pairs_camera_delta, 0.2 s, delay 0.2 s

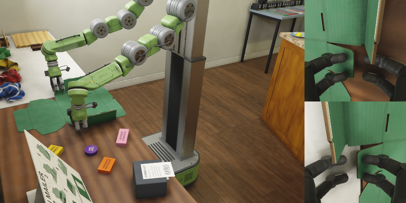R -546 -55 1636, 14 97 21, 48 12 -87, 26, tips 18 -21 130, 18 21 131, -18 21 131, -18 -21 131. L -358 116 1354, -19 66 73, 45 72 -53, 26, tips 18 21 131, 18 -21 131, -18 -21 130, -18 21 131. Base. Camera 800, 3 -87 -50

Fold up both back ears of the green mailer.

R: position x=+11 y=+17 z=-14 rotation rx=-0.9 ry=+0.1 rz=-0.3 thumb thumb_x=+0 thumb_y=+0 thumb_z=+0 index index_x=+0 index_y=+0 index_z=+0 middle middle_x=+0 middle_y=+0 middle_z=+0 ring ring_x=+0 ring_y=+1 ring_z=+0 | L: position x=-12 y=-4 z=+21 rotation rx=+1.0 ry=-0.5 rz=+0.8 grip=+1 thumb thumb_x=+0 thumb_y=+0 thumb_z=+0 index index_x=+0 index_y=+0 index_z=+0 middle middle_x=+0 middle_y=+0 middle_z=+0 ring ring_x=+0 ring_y=+1 ring_z=+1
